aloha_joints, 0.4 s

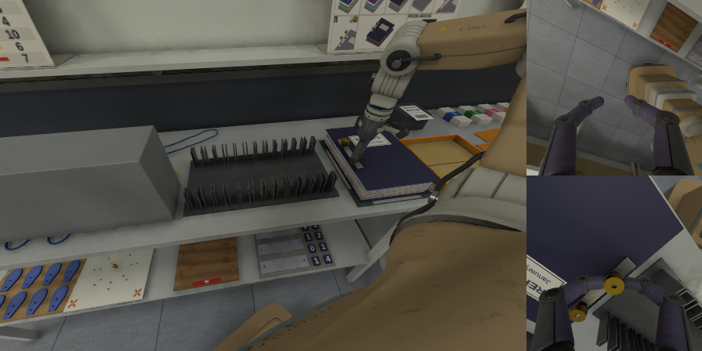R joints -14 113 2 100 -70 20 2, 294 -562 73, 1 0 -100, -26 97 0, 20, tips 0 -19 129, 0 17 130. L joints 164 48 -144 111 -84 40 -136, 318 409 223, 0 0 -100, 0 -100 0, 30, tips 0 24 146, 0 -23 147. Torso joints 417. Base. Head -37 46. Camera 92 -48 481, 56 -41 -72, -60 -80 0
[2.864, 0.840, -2.517, 1.942, -1.460, 0.701, -2.381, 0.24, 0.000, 0.024, 0.146, 0.000, -0.023, 0.147, -0.236, 1.980, 0.034, 1.739, -1.228, 0.342, 0.037, 0.16, 0.000, -0.019, 0.129, 0.000, 0.017, 0.130, 0.417, 0.000, 0.000, 0.000, -0.638, 0.801]

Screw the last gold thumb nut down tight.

[2.865, 0.840, -2.517, 1.942, -1.461, 0.702, -2.381, 0.24, 0.000, 0.024, 0.146, 0.000, -0.023, 0.147, -0.253, 1.992, 0.042, 1.734, -1.222, 0.348, 0.939, 0.04, 0.000, -0.012, 0.126, 0.000, 0.003, 0.124, 0.416, 0.000, 0.000, 0.000, -0.636, 0.800]
